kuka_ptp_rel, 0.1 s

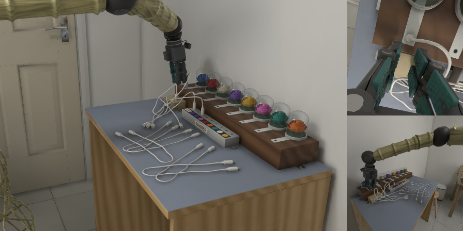R joints 95 -4 65 62 99 64 -127, 875 238 116, 17 3 -98, 21 -98 0, 22. Torso joints 713. Base. Camera 460 -1414 591, 22 91 -35, 97 -23 1

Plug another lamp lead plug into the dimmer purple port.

PTP_REL {A1 1.69, A2 2.00, A3 0.38, A4 4.60, A5 0.00, A6 -0.10, A7 1.83}
